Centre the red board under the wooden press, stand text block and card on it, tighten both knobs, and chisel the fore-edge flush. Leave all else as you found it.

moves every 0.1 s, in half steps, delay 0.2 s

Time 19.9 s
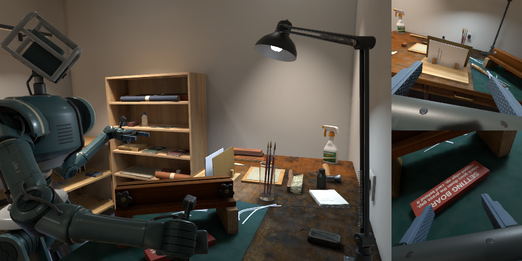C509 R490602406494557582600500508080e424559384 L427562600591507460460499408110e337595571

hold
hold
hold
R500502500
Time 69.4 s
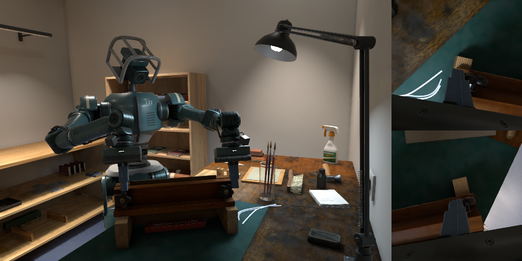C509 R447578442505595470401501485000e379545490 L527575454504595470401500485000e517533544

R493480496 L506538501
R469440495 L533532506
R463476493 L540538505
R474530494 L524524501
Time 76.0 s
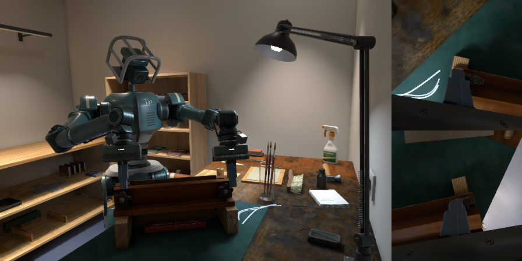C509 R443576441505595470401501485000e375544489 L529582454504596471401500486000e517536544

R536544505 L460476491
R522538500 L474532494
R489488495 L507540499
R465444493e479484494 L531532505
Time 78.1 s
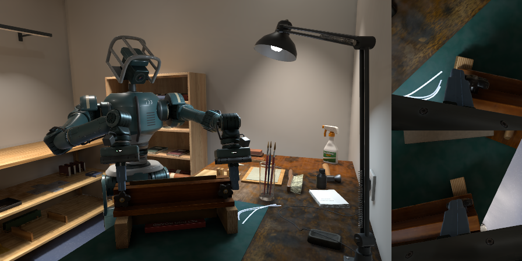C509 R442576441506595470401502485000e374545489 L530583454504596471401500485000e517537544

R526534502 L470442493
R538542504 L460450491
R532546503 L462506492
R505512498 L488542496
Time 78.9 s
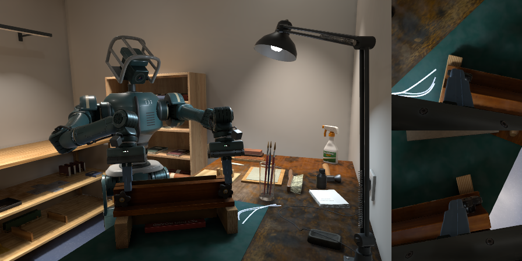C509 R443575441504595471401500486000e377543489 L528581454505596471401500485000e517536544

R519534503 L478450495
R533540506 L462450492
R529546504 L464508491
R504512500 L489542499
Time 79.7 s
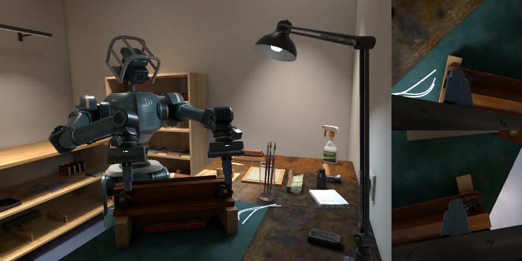C509 R443575441505595471401500486000e377543489 L528580454505595471401500485000e517535544

R521532502 L479452498
R534540504 L467440494
R530544502 L480478492
R507510499 L495514497
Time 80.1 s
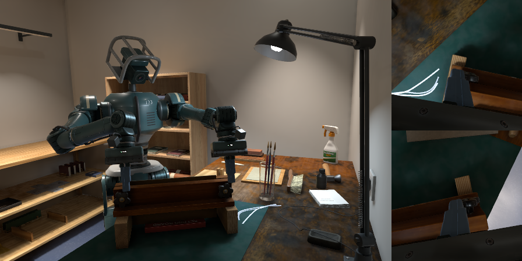C509 R447579442505595471401501485000e379545490 L525574454504595470401500485000e517533544

R477452497 L503528499
R468438497e479482494 L513532502
R479474496 L518536505
R496516498 L521548504
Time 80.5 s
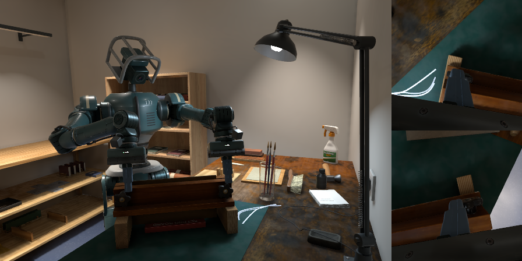C509 R444573442505595471401501486000e378543489 L526577453505595470401500485000e517534543

R505534498 L516558504
R512536499 L505528503
R515538501 L505470503
R515550501 L496442498
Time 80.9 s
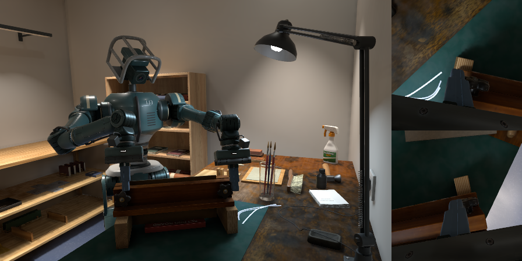C509 R446577442505595470401501486000e378545490 L530584454505595471401500485000e517537544

R512556499 L468456493
R505528498 L457484492
R509468500 L477514497
R498442499 L505534503
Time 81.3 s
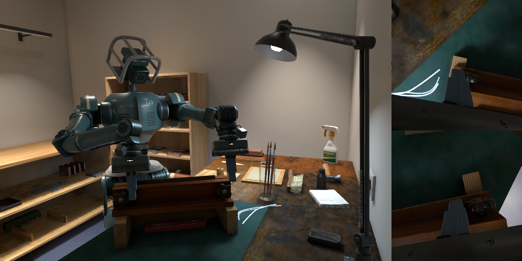C509 R449585442504596471401500486000e381548491 L525575453504596471401500485000e517533543

R469452495 L521538504
R461484493 L521538502
R479516496 L519544503
R506536501 L517520502
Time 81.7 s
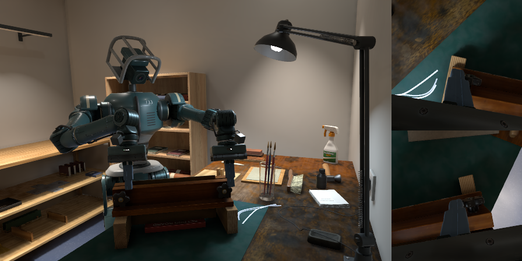C509 R444576441504596471401500486000e378544489 L528582454505595470401500485000e517536544

R520540501 L517476502
R520550501 L497444496
R510552498 L465452493
R507520499 L456484493
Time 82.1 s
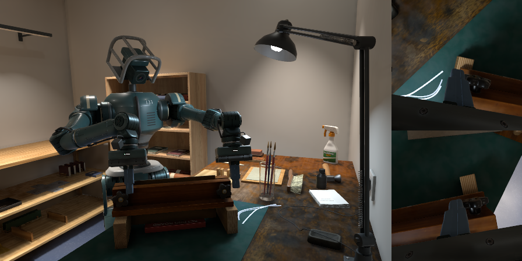C509 R449583442505596471401501485000e380546490 L529577454504596471401500485000e518534544

R512468499 L479518496
R500442500 L506538501
R468450497 L521538504
R459484492 L521542502
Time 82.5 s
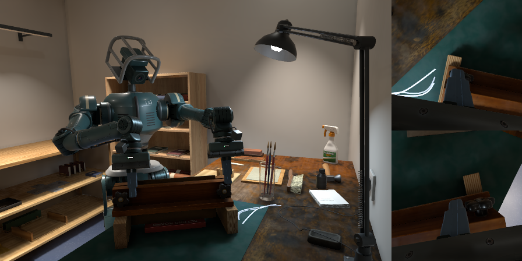C509 R448577442504596471401500486000e382544490 L526579453505595470401500485000e517535544

R480522494 L521548504
R509540500 L517522502502500501500
R520538501 L517476502
R513536500 L512446499
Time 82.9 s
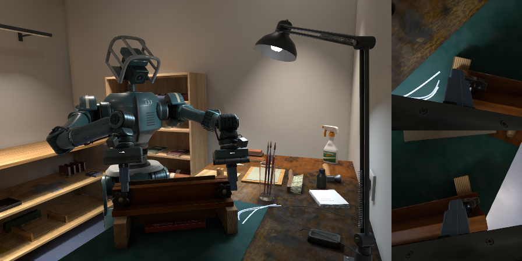C509 R446579442505596471401501485000e377545490 L530584454504596471401500485000e517537544

R505522498 L504466500
hold
hold
hold
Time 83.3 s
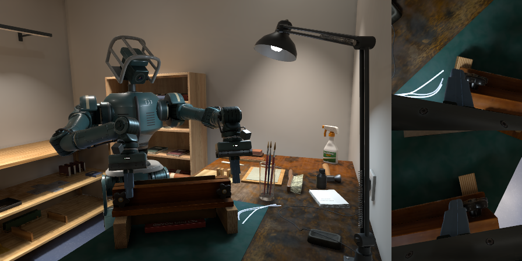C509 R447582442504596471401500486000e379546490 L531577454504596471401500485000e517533544

hold
hold
L500502500
hold
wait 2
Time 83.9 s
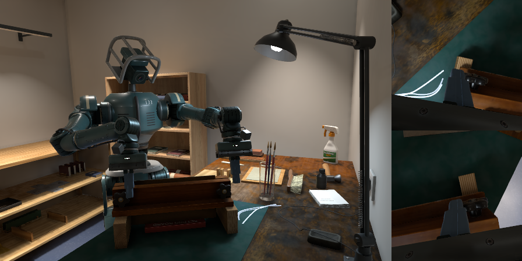C509 R447582442504596471401500486000e379546490 L531577454504596471401500485000e518533544

R505524498 L471490494e495504497
R509530500 L446482491e488508494
R511500501 L460506491e492510498
R507454499 L493536496e499516502
R484440496 L514542503
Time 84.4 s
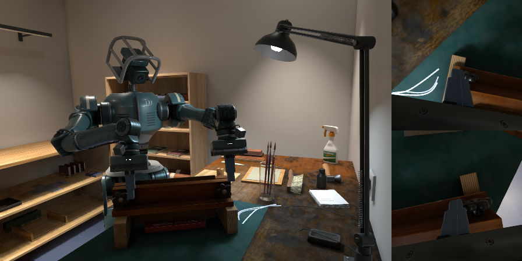C509 R448584442504596471401500486000e381547490 L523576453505596471401500485000e516535543

R460464495 L522542505
R468506493 L524556506
R496538495 L522556505
R516546499 L514512503
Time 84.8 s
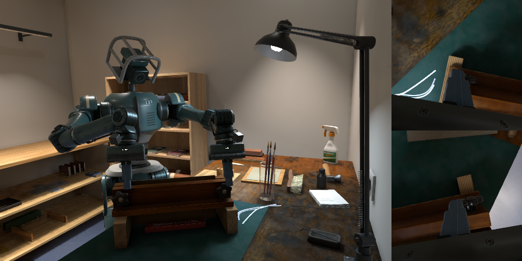C509 R443575442505595470401500486000e376544489 L526580453505595469401500485000e517537544

R520542501 L508460502
R521554499 L483444494
R514550498 L460466491
R510500498 L468506493
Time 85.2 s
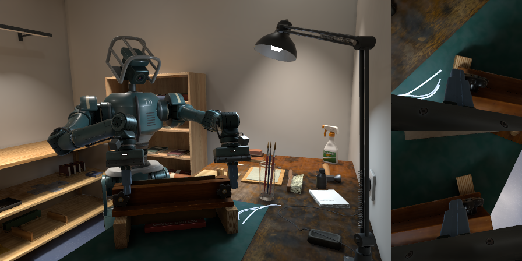C509 R447582442505595470401501485000e379547490 L529578454504596471401500485000e517534544

R505448498 L493538496
R483436498 L514544503
R462464496e469496495 L522548505
R469510491 L522560505
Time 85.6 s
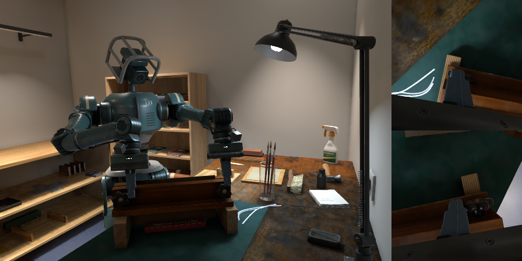C509 R448578442504596471401500486000e380543489 L524578453505595470401500485000e516536543

R496542494 L524560506
R517548497 L518520505
R522548500 L510464503
R522560500 L483446494
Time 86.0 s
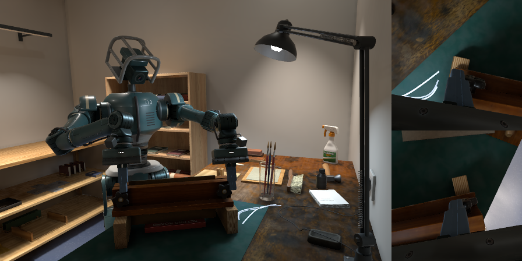C509 R444579442505595470401500486000e377546490 L529583454504595471401500485000e517537544

R514556498 L458464490
R510502498 L466506492
R505446498 L495542497
R484436496 L514548503
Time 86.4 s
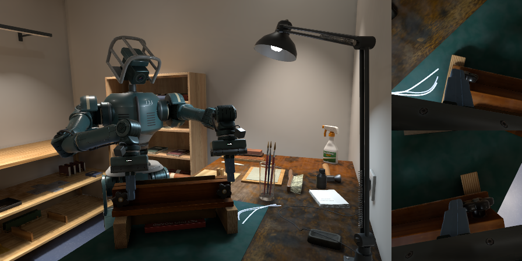C509 R448586442504596471401500486000e381548491 L524576453504596471401500485000e516534543

R461464493 L522552505
R471512492 L517550502
R496546495
R517550497
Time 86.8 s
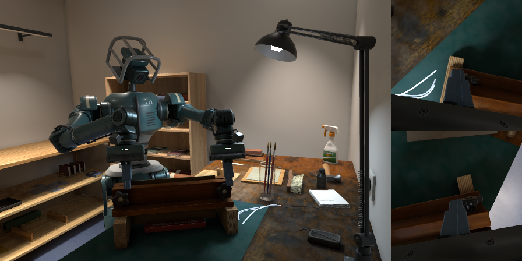C509 R443575442505595471401500486000e376545489 L526580453504595469401500485000e517536544

R523550498 L505536503
R520550497
R511544497
hold
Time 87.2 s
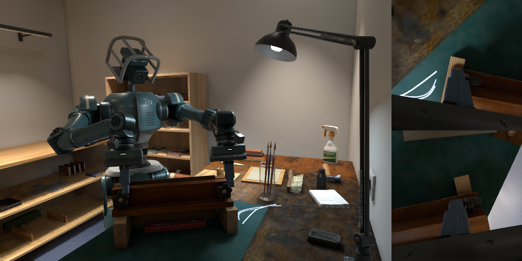C509 R446580442505595470401501485000e378546490 L526580453504595468401500485000e517536544

hold
R503538495 L503542499
R511544497 L509546500
R515508497 L513508502
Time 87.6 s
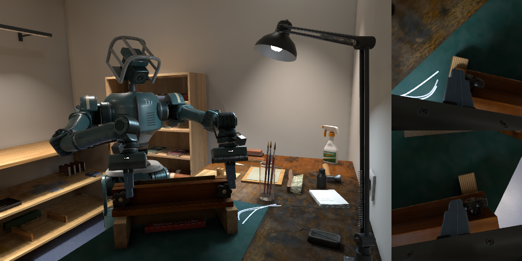C509 R447583442505595470401500485000e379547490 L528582454505595469401500485000e517537544

R515466497 L513468502
R502448496 L490450497
R484454501 L459458497
R482480500 L463506497
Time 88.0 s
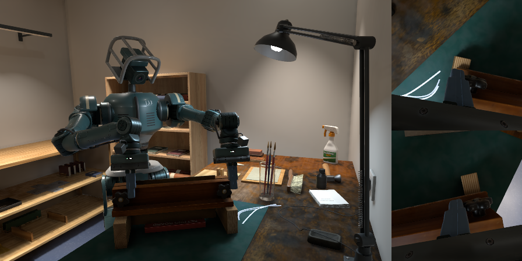C509 R449579441504596471401500486000e381544490 L529579453504596471401500485000e517534544

R493498496 L493548496
R488502496 L518556500
R478506495 L525562504
R484534492 L517558502
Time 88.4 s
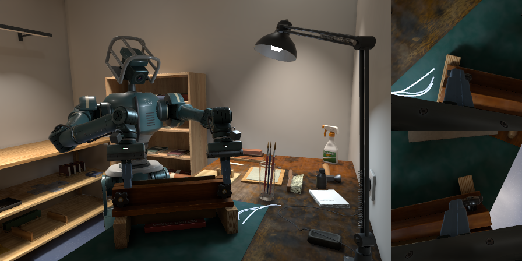C509 R445574442504595471401500486000e378543489 L524578453505595469401500485000e517535544

R503558495
R517556497
R521560498
R513554496
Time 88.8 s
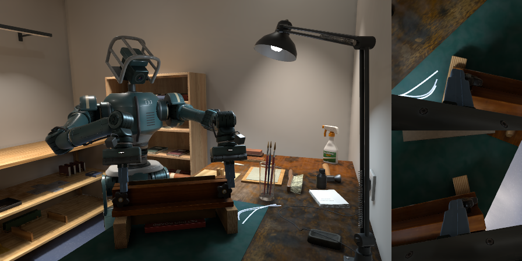C509 R444578442506595470401501486000e377546490 L526581454505595469401500485000e517536544

hold
R498538495
hold
hold
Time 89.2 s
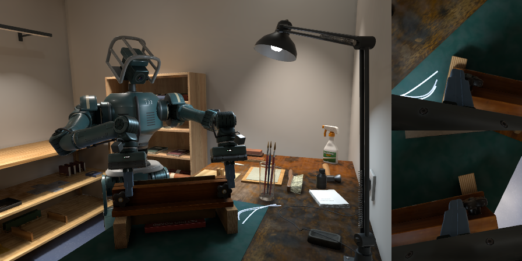C509 R447582442505595470401501485000e379547490 L527581454505595469401500485000e517537544

hold
R505548496 L507550499
R511552497 L513556500
R515512497 L515518501
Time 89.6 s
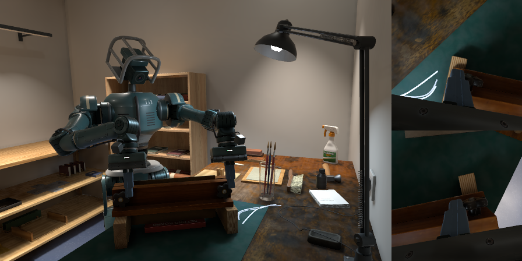C509 R447582442505595469401501485000e379547490 L527581454505595469401500485000e517537544

R515468497 L513472500
R505448496e506480496 L491450495
R487454500 L459458497
R482480500 L465508498
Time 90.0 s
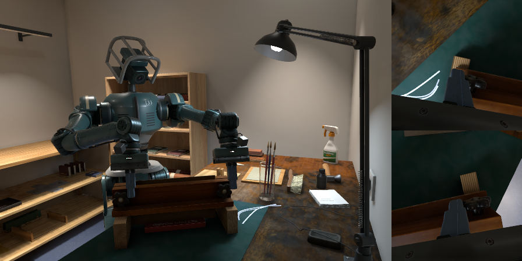C509 R449579442504596471401500486000e381544490 L529579453504596471401500485000e517534544

R490496497 L495552497
R488502496 L516560499
R479508494 L525568504
R487540491 L521568502
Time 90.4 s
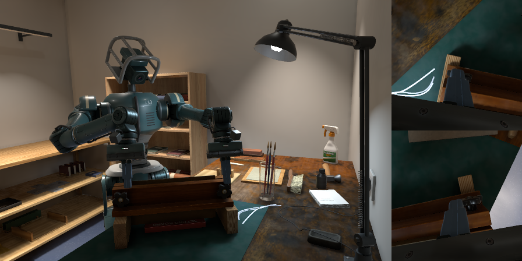C509 R445574442505595470401500486000e379543489 L524578453505595469401500485000e517535544

R504564493
R515560497
R520568497
R513564496
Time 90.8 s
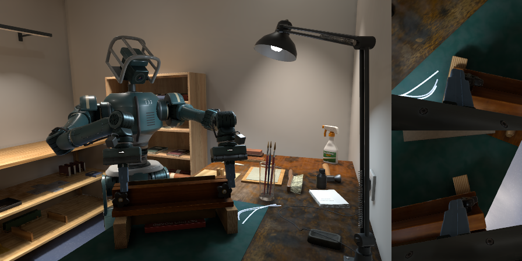C509 R444578442506595469401501486000e377546490 L527581454505595469401500485000e517536544

hold
hold
hold
hold
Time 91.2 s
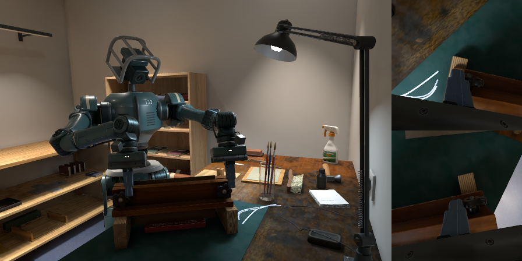C509 R446581443505595469401501485000e379547490 L527581454505595469401501485000e517536544

R509504496 L507504499
R518468496 L517470502
R521440495 L514444503e501474498
R514430503498498499500 L503430513500502500500
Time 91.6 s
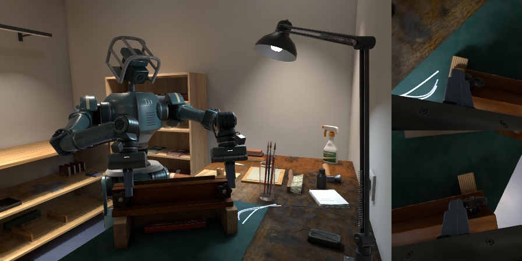C509 R447580442504596471401500486000e381545490 L528580454505596471401500485000e518535544

R518436505496488495500 L489430526497510501500
R528448503495478493500 L486436536494520504500
R533470506494470490500 L487462547493528505500
R533490510492466489500 L486486554490532506500
